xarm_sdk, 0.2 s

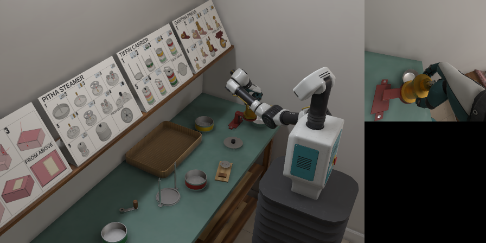R 475 -581 192, -1 -2 -100, -55 -84 2, 62, tips 15 8 124, 24 85 126, 7 85 126, -10 43 56, -22 42 51. Base. Camera -231 1376 1457, 42 -71 -57, -86 -51 0
arm.set_servo_cartesian([475.2, -580.8, 192.1, 179.1, -0.2, -33.1])
arm.set_gripper_position(547)
arm.move_thumb(14.5, 7.8, 124.1)
arm.move_index(24.4, 84.7, 125.7)
arm.move_middle(7.0, 84.6, 125.7)
arm.move_ring(-10.3, 42.7, 55.8)
arm.move_little(-21.9, 41.5, 51.1)
base.move(0.0, 0.0, 0.0)

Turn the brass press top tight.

arm.set_servo_cartesian([473.9, -581.3, 193.0, 178.4, -0.3, -34.7])
arm.set_gripper_position(423)
arm.move_thumb(15.0, 12.8, 124.1)
arm.move_index(23.4, 83.2, 125.7)
arm.move_middle(6.5, 82.1, 125.2)
arm.move_ring(-10.6, 42.2, 56.1)
arm.move_little(-21.5, 41.5, 51.1)
